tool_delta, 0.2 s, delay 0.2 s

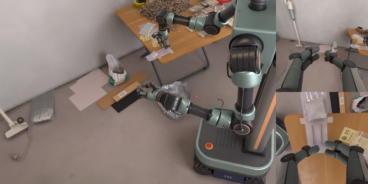R 50 1275 1518, 0 100 0, -49 0 87, 12, tips 0 -15 130, 12 14 131, -12 14 131. L -88 1113 1006, -63 31 71, 75 1 66, 13, tips 0 16 145, 12 -15 146, -12 -14 147. Camera 1853, -7 75 66, 100 10 0

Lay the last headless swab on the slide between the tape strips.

R491482457487506500536t500480503i500521506m500522506 L500500500t500500500i500500500m500500499
